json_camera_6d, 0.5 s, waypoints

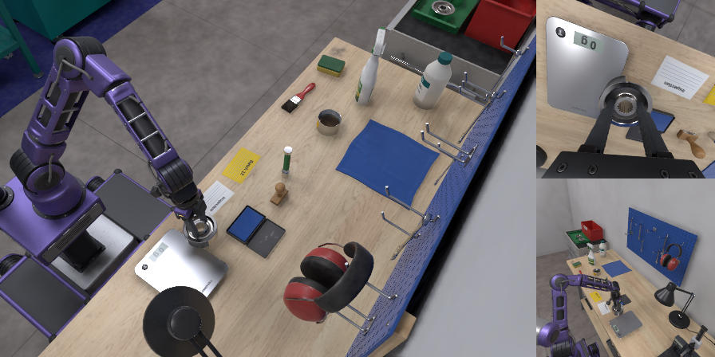R -190 133 1189, 10 58 81, 36 -78 51, 38. Camera 1174, 3 -54 -84
{"arm": {"position": [-0.190, 0.133, 1.189], "rotation": [-0.927, -0.238, 0.289, 0.359, -0.781, 0.511], "gripper": 0.038}}

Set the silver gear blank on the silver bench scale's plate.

{"arm": {"position": [-0.228, 0.220, 1.155], "rotation": [-0.868, -0.348, 0.354, 0.488, -0.725, 0.486], "gripper": 0.028}}
